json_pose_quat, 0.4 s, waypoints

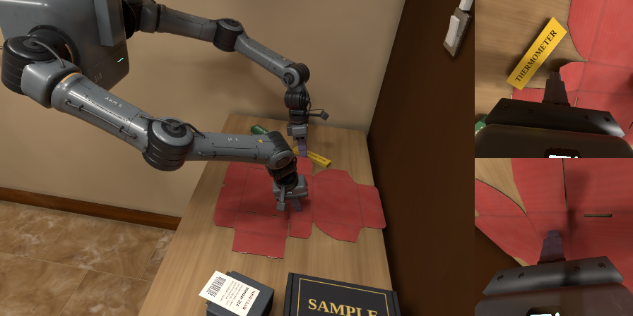R 668 -30 18, 35 26 -90, -93 -2 -37, 0. L 667 235 45, 24 -9 -97, 0 -100 9, 0. Base. Camera 614 -931 797, -13 81 -57, 98 19 4
{"right": {"position": [0.668, -0.030, 0.018], "rotation": [0.221, -0.713, 0.664, -0.040], "gripper": 0.000}, "left": {"position": [0.667, 0.235, 0.045], "rotation": [0.047, 0.991, 0.004, 0.122], "gripper": 0.000}, "base": [0.000, 0.000, 0.000]}

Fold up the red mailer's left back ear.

{"right": {"position": [0.667, -0.030, 0.010], "rotation": [0.222, -0.713, 0.664, -0.038]}, "left": {"position": [0.667, 0.179, 0.064], "rotation": [0.160, 0.980, -0.011, 0.121]}}
